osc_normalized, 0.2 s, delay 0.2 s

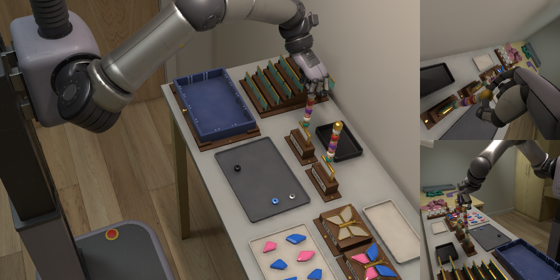R 586 -168 212, 0 0 -100, 23 -97 0, 8, tips 14 24 90, 16 53 91, 5 36 56, -8 34 50. Base. Camera -2 -937 1088, 26 61 -75, 92 -39 0

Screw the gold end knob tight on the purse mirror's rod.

[0.001, 0.002, -0.001, 0.001, 0.000, -0.273, 1.00, 0.000, 0.000, 0.000, 0.000, 0.000, 0.000, 0.000, 0.003, -0.010, 0.000, 0.006, -0.004, 0.000, 0.000, 0.000]
